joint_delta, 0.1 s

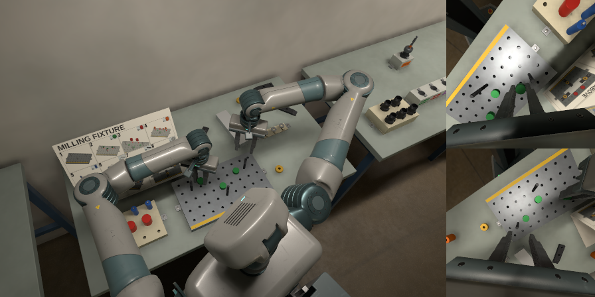R joints 118 71 -114 137 -82 86 -61, 403 -351 158, 0 0 -100, 82 57 0, 47. L joints 83 -4 -88 102 83 -94 51, 436 -157 80, 0 0 -100, 82 57 0, 27. Torso joints 706. Base. Camera -5 166 1136, 39 -39 -83, -66 -75 4

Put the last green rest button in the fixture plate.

R501501500500501501499500 L494501482500489517500474 B500500500
